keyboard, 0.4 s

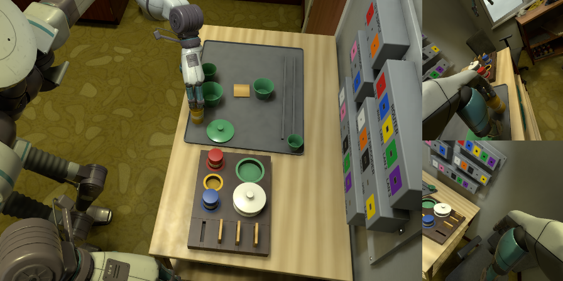R -137 738 146, 0 100 0, 99 0 -12, 119, tips 21 -14 152, 30 130 154, 6 130 155. L -68 965 804, 1 100 -3, -26 4 96, 63, tips 21 -15 153, 34 -98 154, 9 -99 153. Base. Camera 1060, 0 84 54, 100 1 0

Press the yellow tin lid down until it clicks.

L> a1 r10 z3 index -1 -1 0 middle -1 -2 1
